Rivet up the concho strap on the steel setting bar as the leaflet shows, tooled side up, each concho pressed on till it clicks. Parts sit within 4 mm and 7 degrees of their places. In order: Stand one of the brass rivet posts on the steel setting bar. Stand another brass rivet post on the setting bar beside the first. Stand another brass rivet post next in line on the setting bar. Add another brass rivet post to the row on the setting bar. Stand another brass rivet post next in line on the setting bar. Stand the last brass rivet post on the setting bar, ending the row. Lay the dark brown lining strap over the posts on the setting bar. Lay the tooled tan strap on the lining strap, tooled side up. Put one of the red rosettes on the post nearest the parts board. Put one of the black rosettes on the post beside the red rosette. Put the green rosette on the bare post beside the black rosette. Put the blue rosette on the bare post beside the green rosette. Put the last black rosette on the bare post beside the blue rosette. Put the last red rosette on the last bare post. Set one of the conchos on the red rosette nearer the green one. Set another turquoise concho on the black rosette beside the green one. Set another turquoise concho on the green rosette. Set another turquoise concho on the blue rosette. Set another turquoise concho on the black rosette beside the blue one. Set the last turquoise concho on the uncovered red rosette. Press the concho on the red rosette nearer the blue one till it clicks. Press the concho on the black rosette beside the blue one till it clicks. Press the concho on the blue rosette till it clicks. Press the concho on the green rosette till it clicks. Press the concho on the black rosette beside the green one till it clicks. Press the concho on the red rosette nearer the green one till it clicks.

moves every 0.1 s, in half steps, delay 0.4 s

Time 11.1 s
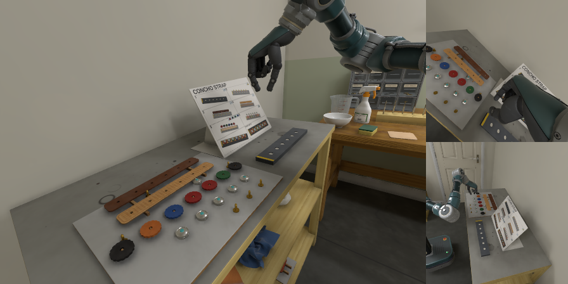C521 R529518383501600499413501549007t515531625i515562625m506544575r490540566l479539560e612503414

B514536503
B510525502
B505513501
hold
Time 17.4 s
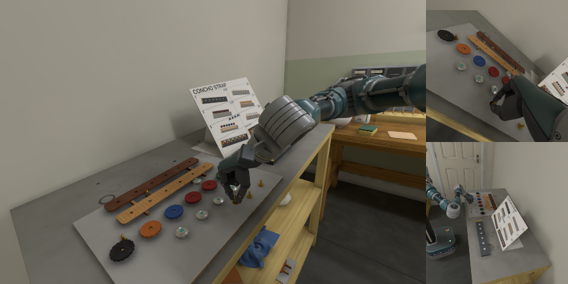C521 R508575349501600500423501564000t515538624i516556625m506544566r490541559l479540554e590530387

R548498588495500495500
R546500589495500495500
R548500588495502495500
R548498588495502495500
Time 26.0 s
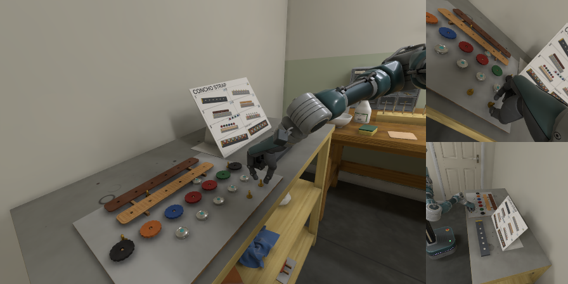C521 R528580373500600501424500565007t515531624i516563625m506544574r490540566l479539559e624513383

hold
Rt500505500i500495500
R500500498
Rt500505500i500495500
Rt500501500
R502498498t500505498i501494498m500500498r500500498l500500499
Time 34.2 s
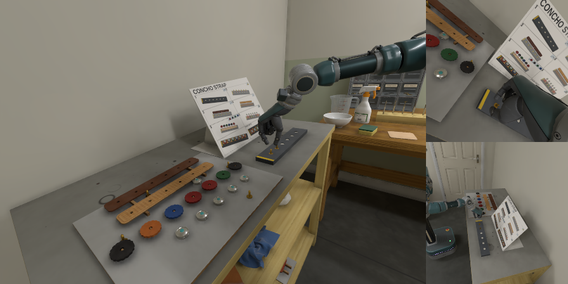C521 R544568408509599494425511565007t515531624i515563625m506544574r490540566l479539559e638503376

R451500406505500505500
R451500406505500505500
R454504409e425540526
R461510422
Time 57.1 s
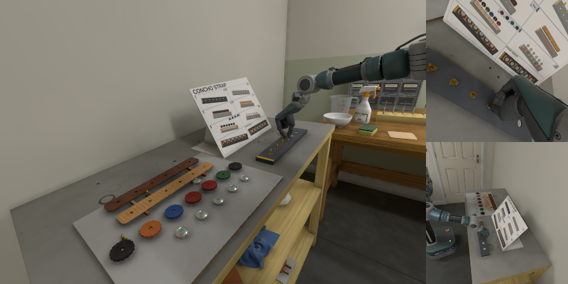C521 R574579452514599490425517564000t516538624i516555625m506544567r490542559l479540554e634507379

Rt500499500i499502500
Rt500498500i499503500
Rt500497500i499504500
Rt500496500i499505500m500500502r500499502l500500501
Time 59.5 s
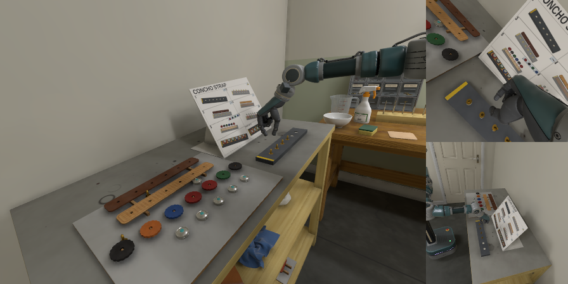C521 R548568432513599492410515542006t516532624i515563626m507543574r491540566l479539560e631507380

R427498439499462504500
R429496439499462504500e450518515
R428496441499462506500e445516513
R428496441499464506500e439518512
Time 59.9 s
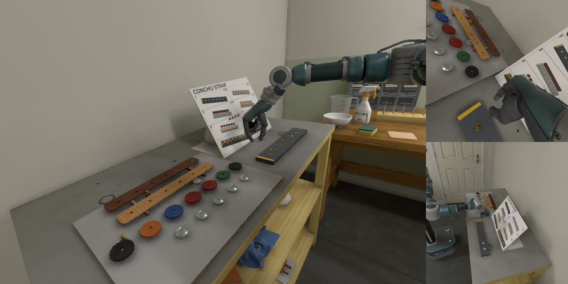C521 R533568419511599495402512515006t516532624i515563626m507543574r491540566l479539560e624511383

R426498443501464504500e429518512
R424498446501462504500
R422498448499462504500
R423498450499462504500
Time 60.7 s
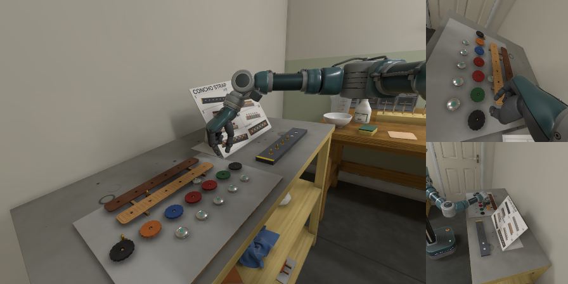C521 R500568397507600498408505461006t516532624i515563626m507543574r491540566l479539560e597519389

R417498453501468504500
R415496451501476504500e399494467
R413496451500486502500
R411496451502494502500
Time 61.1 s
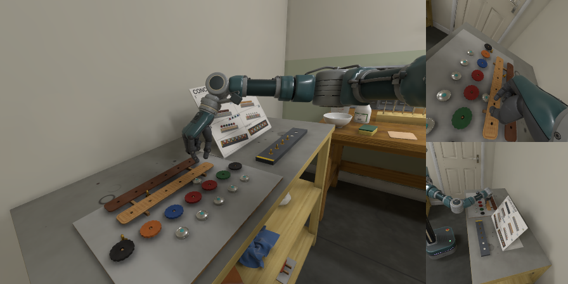C521 R483568387503600499422502438006t516532624i515563626m507543574r491540566l479539560e577523387

R413502451
R426508457
R441516466
R461520477
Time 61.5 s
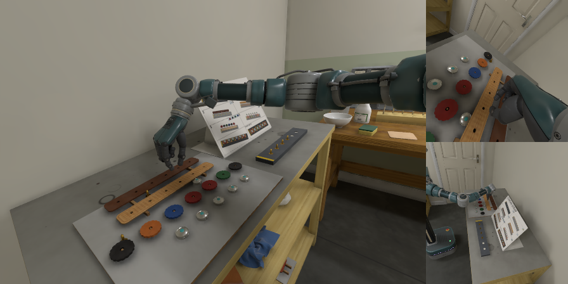C521 R465568378501600499434500425006t516532624i515563626m507543574r491540566l479539560e556523380

R480524487
R493520495
R500516498
R501508496
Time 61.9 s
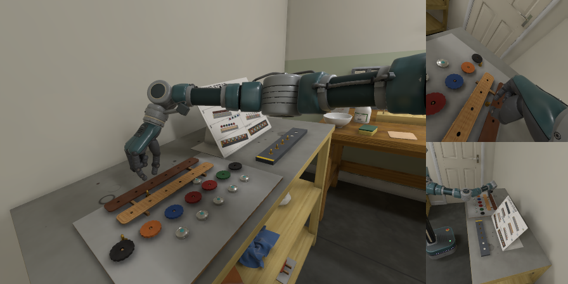C521 R449570370501600499435500424006t516532624i515563626m507543574r491540566l479539560e540522370

hold
hold
R502500498
hold
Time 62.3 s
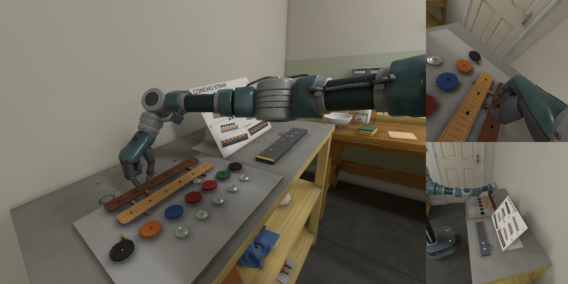C521 R446575368501600499435500424006t516532624i515563626m507543574r491540566l479539560e536524367

hold
hold
hold
hold
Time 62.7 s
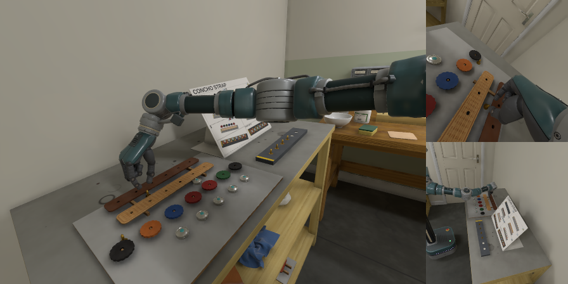C521 R446576368501600500435500424006t516532624i515563626m507543574r491540566l479539560e536524367

R504498497
hold
hold
R503498496
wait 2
R502506498
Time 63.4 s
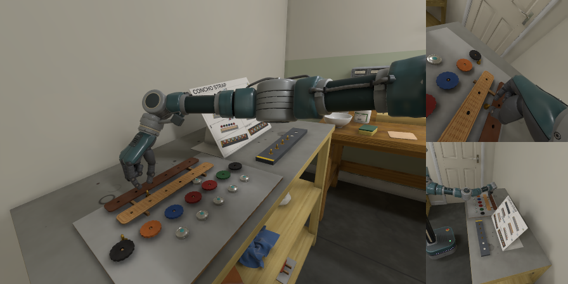C521 R446576368501600499435500424006t516532624i515563626m507543574r491540566l479539560e536524367

R504514497500498500500
R504524497
R501526496
R501524496
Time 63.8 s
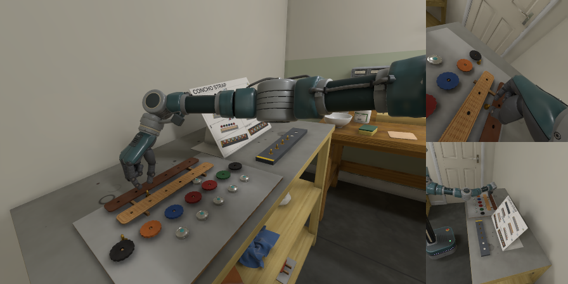C521 R446575368501600500435500424006t516532624i515563626m507543574r491540566l479539560e537524367

R502516498
R504510497
R502504498
R502502498500500500500
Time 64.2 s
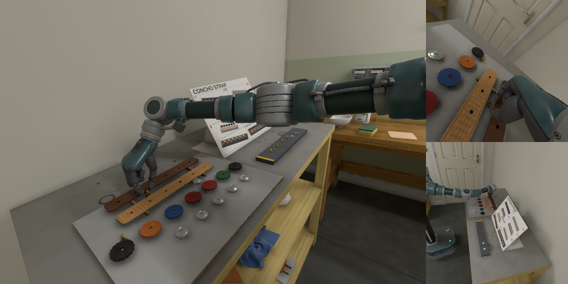C521 R446581368501600499436500423006t516532624i515563626m507543574r491540566l479539560e536526366

hold
hold
Rt500503501i501494500
hold
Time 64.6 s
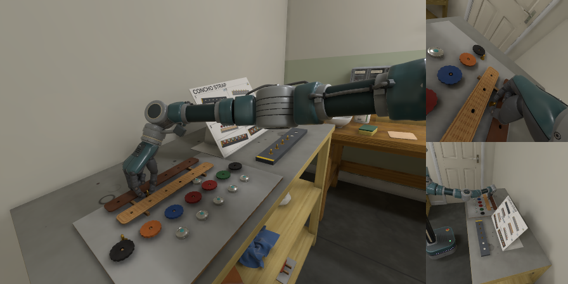C521 R446583368501600499435500424006t516532624i515563626m507543574r491540566l479539560e536527366

Rt500504500i501494499
Ri501496499
Rt500506498i501493498m500500498r499500498l500501498
Rt500501500i499500500m499500500r499500500l500501500
Rt500505499i500497499m500500499r500500499l500500499
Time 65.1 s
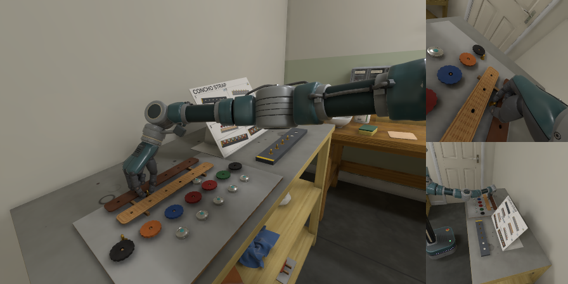C521 R446583368501600499436500424002t516534625i516558626m507543574r491540566l479539560e536527365

Ri501496499m500500497r500500497l501500498
Rt500505498i501495498
Rm500500497r500500497l501500497
Rt500505499m500500497r500501497
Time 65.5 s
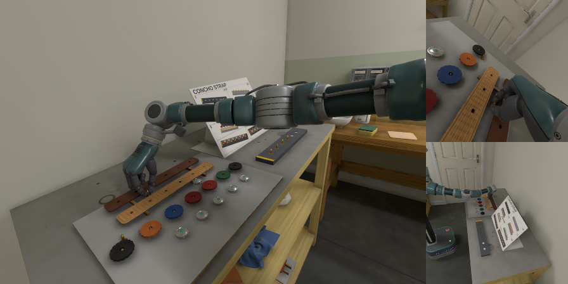C521 R446583368501600499436500424000t516536624i516555625m506543573r490540565l478539559e536527365

Rm500500497l500501498
Rm500500497r500501498
R503494496
R503488496
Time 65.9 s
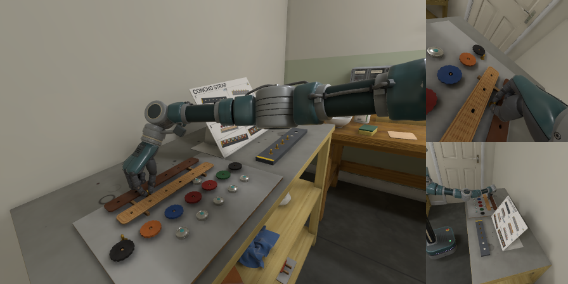C521 R446583368501600499436500424000t515537624i517554625m506544570r490540562l479539556e536527365

R502478498
R502470498
R506458499e503476508
R512444500
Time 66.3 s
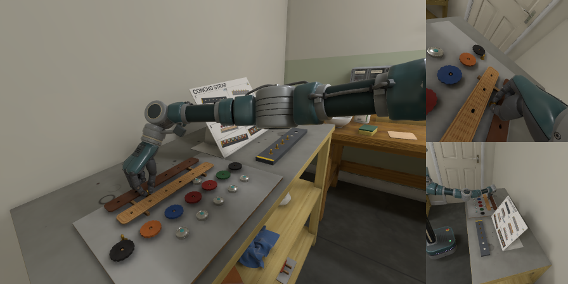C521 R446583368501600499436500424000t515537624i517555625m506544567r490541560l479540554e536527366

R534444512500502500500
R566460527500506498500
R590478542498514498500
R597490548498526498500
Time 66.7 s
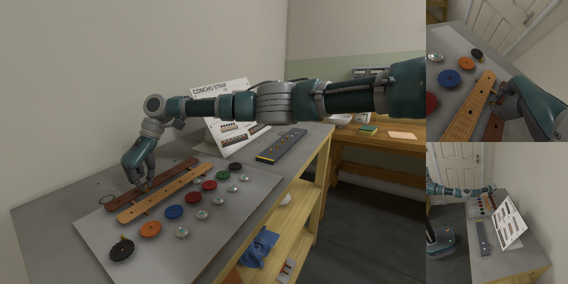C521 R446577368501600499436500424000t515537624i517555625m506544566r490541560l479540554e537525367

R597500548499536496500e614502553
R597500546499538494500e613492543
R597502546499538494500e611488533
R595500546499540494500
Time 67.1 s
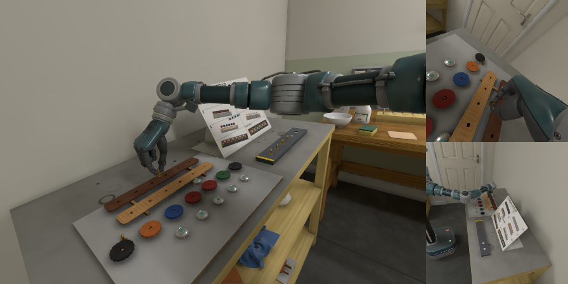C521 R458568374501600499432500427000t515537624i517555625m506544566r490541560l479540554e551523377

R595500548501540494500
R595500548501538496500
R593500550499538496500
R592500554499538494500
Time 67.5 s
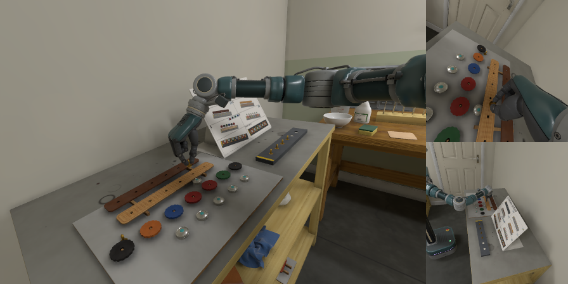C521 R478568385504600499415503447000t515537624i517555625m506544566r490541560l479540554e575522387

R590500556499538494500
R589500559501538494500
R587500563501540494500
R583498565501540496500
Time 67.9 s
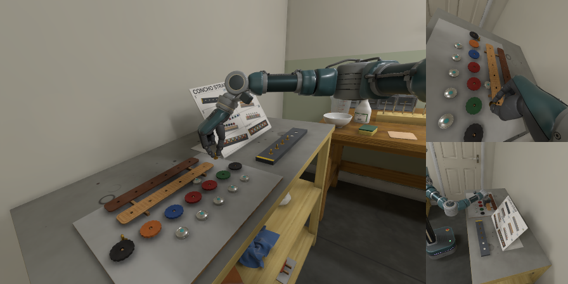C521 R499568395507600498404506474000t515537624i517555625m506544566r490541560l479540554e597519389

R582500568501538496500
R582500568501538496500
R584500567501538494500
R584500567501538494500t501505498i500496499r500501499l500500499
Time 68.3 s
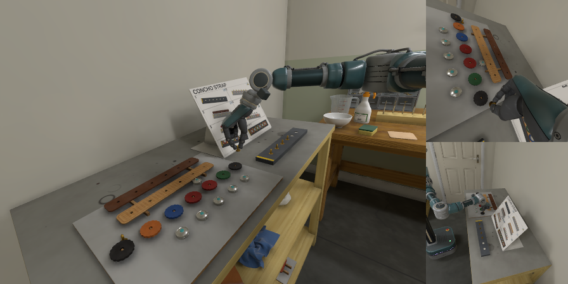C521 R518568408510599496401511502000t515537624i517555625m506544566r490541560l479540554e614514387

R582498568501540496500
R582500570501540496500
R584500567501536494500
R584498567501534496500
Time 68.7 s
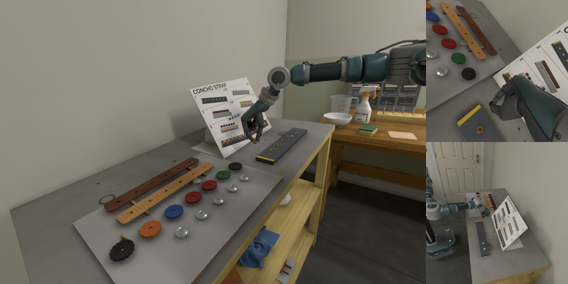C521 R535568423512599493405514530000t515537624i517555625m506544566r490541560l479540554e625510383

R584498567501526496500
R584500567
R582502568
R582506568
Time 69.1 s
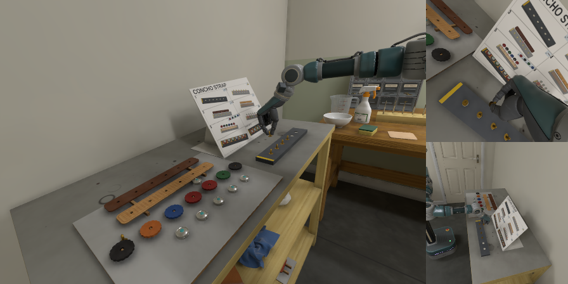C521 R553568437513599490418517555000t516538624i516555625m506544566r490542559l478540553e632507380

R570516557
R552528541
R531534522
R513534506i501494498
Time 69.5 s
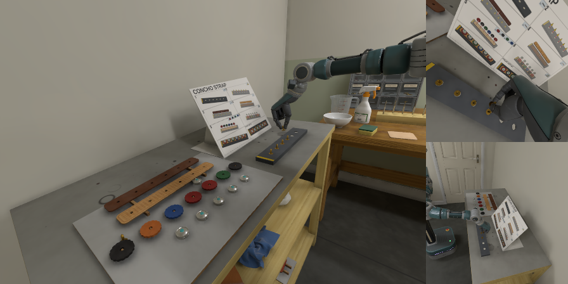C521 R571568452514598489425518564000t516538624i516555625m506544566r490542559l478540553e634506379

R504524499
R499516496
R499508496
R499504496
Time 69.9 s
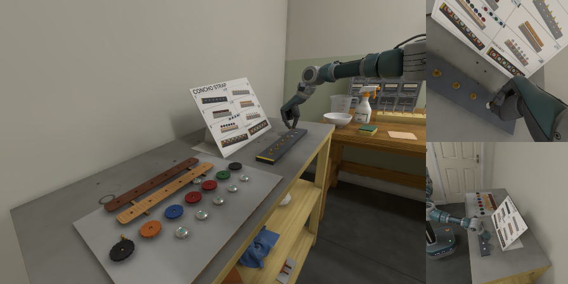C521 R582574461514598489425518563000t516538624i516555625m506544566r490542559l478540553e631508380

hold
hold
hold
hold
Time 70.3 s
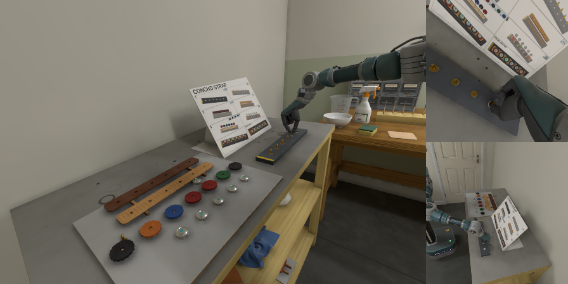C521 R583578462514598489425518564000t516538624i516555625m506544566r490542559l478540553e630508381

R499498496500500502500
hold
R502500498
R502502498
hold
R499502496
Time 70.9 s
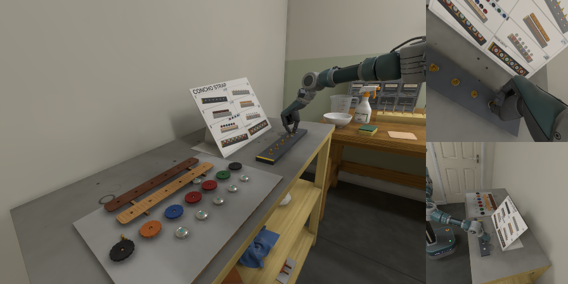C521 R582578462514598489425517564000t516538624i516555625m506544566r490542559l478540553e630508381

R500502498
R498500498
R498500498
R498498498
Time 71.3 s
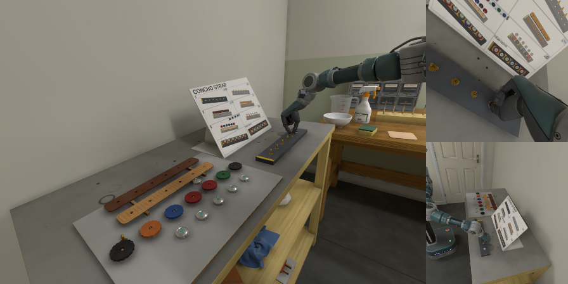C521 R583579462513599489425517564000t516538624i516555625m506544566r490542559l478540553e630509381

R498500498
hold
hold
hold
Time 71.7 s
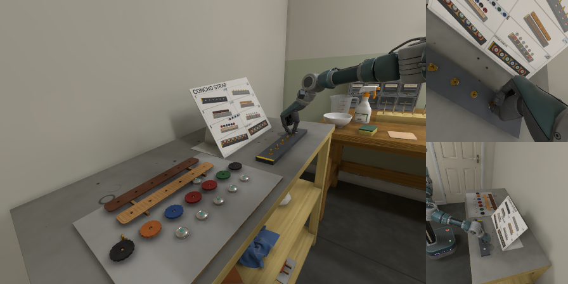C521 R582580462513599489425517564000t516538624i516555625m506544566r490542559l478540553e630509381

Rt500502499i501498499
Rt500501500i500499500
Rt500499500i500501500
R501498496t500499500i499502500
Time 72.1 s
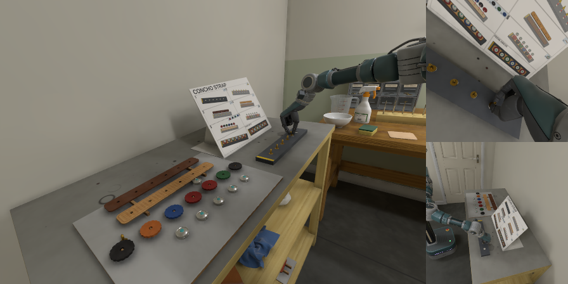C521 R582580462513598489425517564000t516537624i516554625m506544566r490542559l478540553e629509381

Rt500498500i499503500
R501498496t500497500i499503500
Rt500496500i499504500
Rt500498500i499504500m500500502r500500502l500500502
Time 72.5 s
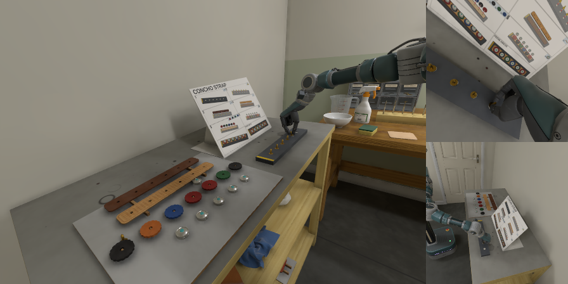C521 R582580462513599489425517564000t516536624i516555625m506544566r490542559l478540553e629509381

Rt500499500i500504500m500498504l500500503
Rt500499500i500503500m500498504l500500503
R501494496m500499503r500500502l500500503
R503486494m500500502
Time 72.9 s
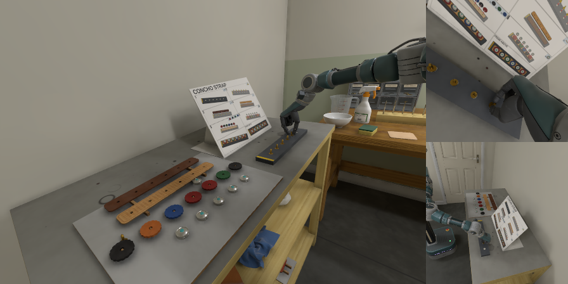C521 R582580462513599489425517563003t515533624i516558625m506544566r490542559l478540553e629509381

R505474493m500501502r500500502
R503462496r500500502l501500501
R490456485m500501502
R469454466r500500502l500499501
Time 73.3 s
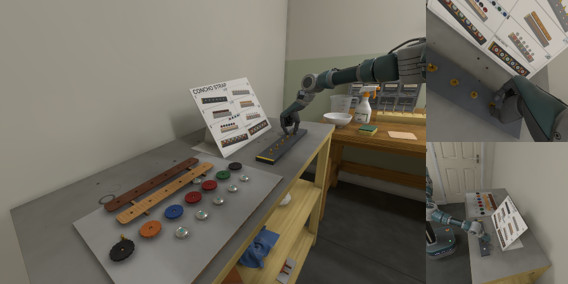C521 R582580462513598489425517564005t515531624i516562625m507542571r490542561l478540557e629509381

R450462446r500499501l500499501
R434476430500498500500r500499501e517496492
R425490421500492500500r500499501e510502497
R420496418500482502500e502504500
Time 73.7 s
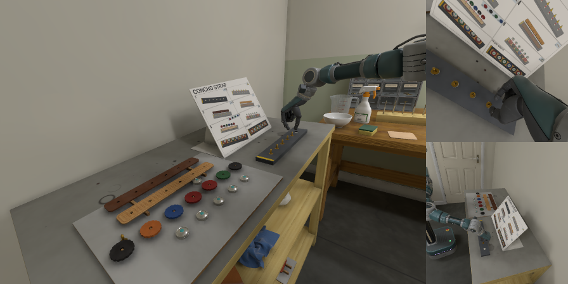C521 R582573461513599489425517564006t515531624i516562625m507543573r490542564l479540558e632507380

R420498418501476504500
R422498418499474506500
R422498418499474504500
R422498418499474504500
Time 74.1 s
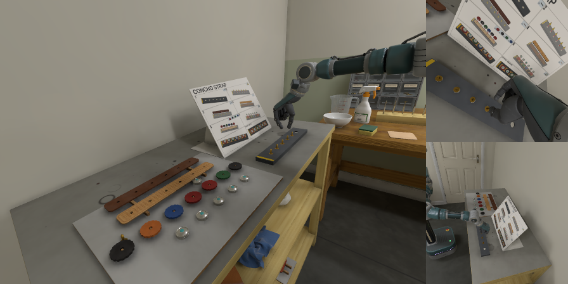C521 R569568448514599490423517562007t515531624i516562625m507543574r490541565l478539559e635506378

R420498418501474504500
R423498420501474506500
R422498418501472506500
R423498420499472504500
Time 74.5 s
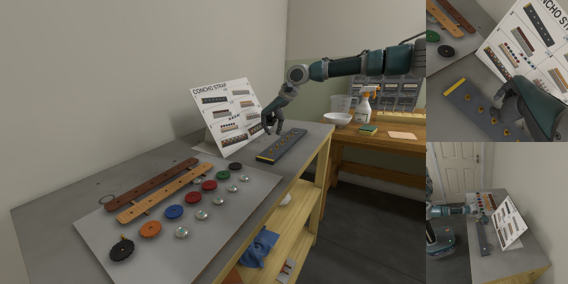C521 R552568432512599492413515547007t515531624i516562625m507543574r490540566l478539559e634506379

R421498420499474504500
R421496420501474504500
R422496418501474504500
R424498417501474504500e442514518
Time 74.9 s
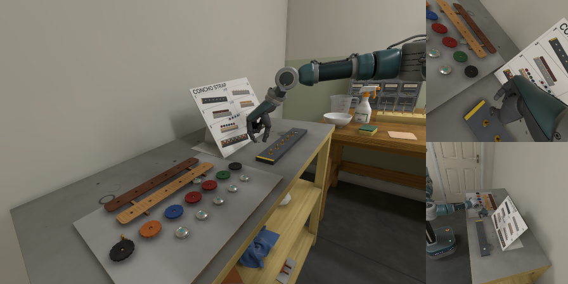C521 R535568416510599495405511529007t515531624i516562625m507543574r490540566l478539559e629509381

R423498420501474506500e435516515
R423496420501474506500e435516513
R424500417501474504500e429522510
R423498420501474504500
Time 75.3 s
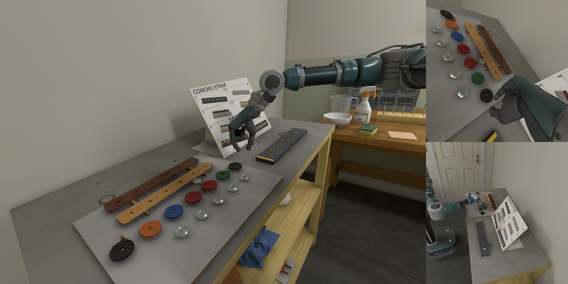C521 R518568400509600496401509511007t515531624i516562625m507543574r490540566l478539559e618514386

R423498420501474504500
R423498420501474506500
R423496420501474506500
R423496420501472504500e412514490
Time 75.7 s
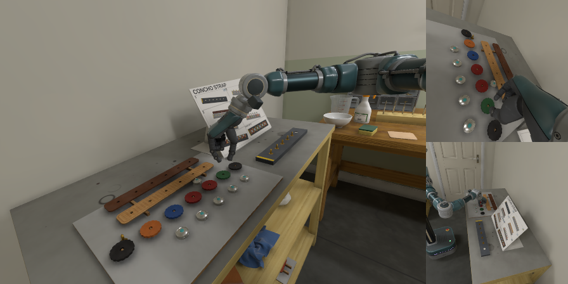C521 R501568383506600498401506492007t515531624i516562625m507543574r490540566l478539559e604517388

R423498420501476504500e409510484
R423500422501480504500e412508479
R423498422501488504500
R423498420500494502500
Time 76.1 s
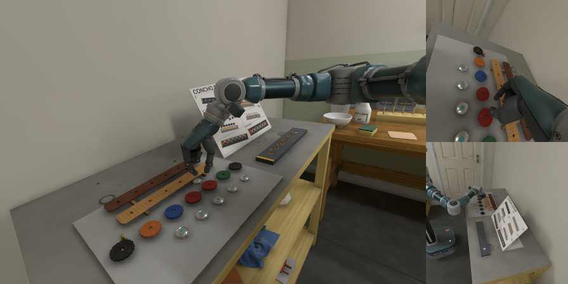C521 R484568367503600499404503473007t515531624i516562625m507543574r490540566l478539559e586522388

R423498420
R423502420
R430506427
R443514439
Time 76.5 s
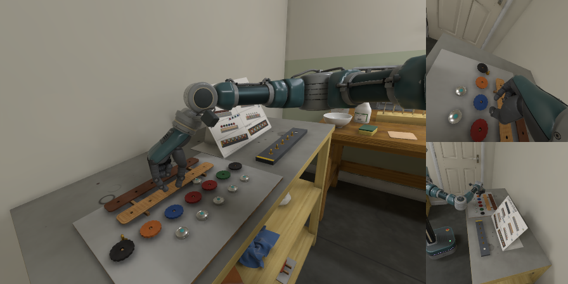C521 R467568351501600499409501459007t515531624i516562625m507543574r490540566l478539559e566524384

R460520459
R479524477
R492522489e491506491
R499518494
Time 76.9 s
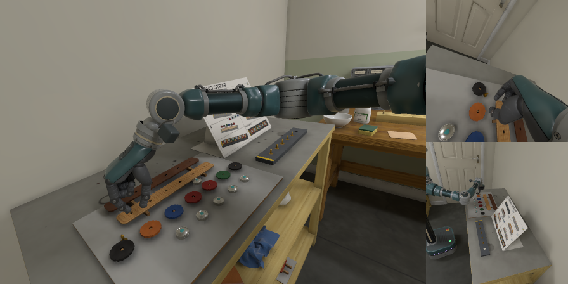C521 R451569335502600499409501458007t515531624i516562625m507543574r490540566l478539559e548525375

R499510496
hold
hold
R502500498
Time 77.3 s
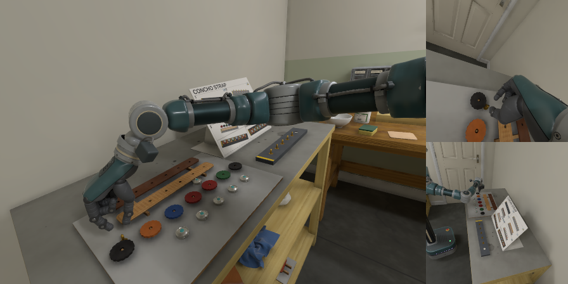C521 R445574329501600499409501458007t515531624i516562625m507543574r490540566l478539559e542527371

hold
hold
hold
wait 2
R500498498
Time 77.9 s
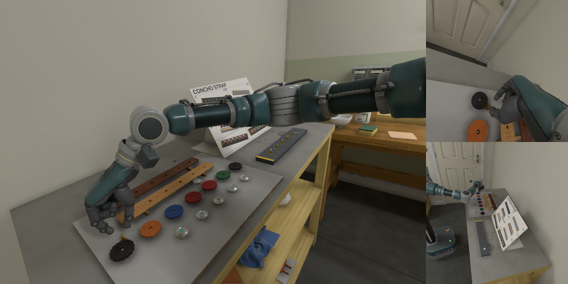C521 R445575329501600499409500458007t515531624i516562625m507543574r490540566l478539559e542527370

hold
R500498498
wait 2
R502512500
R502526500502500502500
R502532500
R502526498
R502518498
R502512498
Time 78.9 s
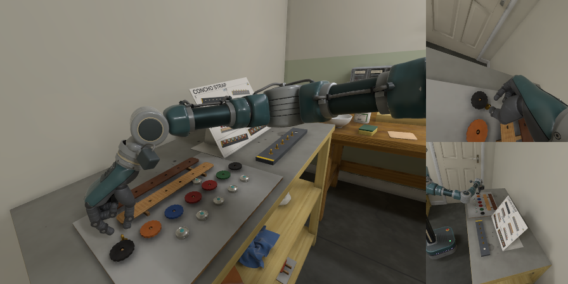C521 R445577330501600499409500458007t515531624i516562625m507543574r490540566l478539559e542528370

hold
R499502496
R499500496
hold
